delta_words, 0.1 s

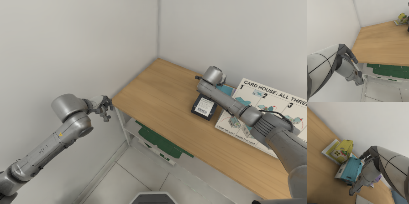R 403 643 626, 29 96 -3, 58 -15 80, 74, tips 9 -10 133, 16 112 134, 7 47 80, -11 43 71. L -205 562 376, 26 97 0, -4 1 -100, 17, tips 16 -28 123, 17 -74 123, 7 -47 80, -11 -43 72. Base. Head -1 51. Camera 1517, 0 78 62, 100 0 0

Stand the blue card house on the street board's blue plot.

R down 8 away 1 tipaway 0t500500500i500500500m500500500r500500500 L tipaway 0 open 1t500500500i500500500m500500500r500500499 B500500500
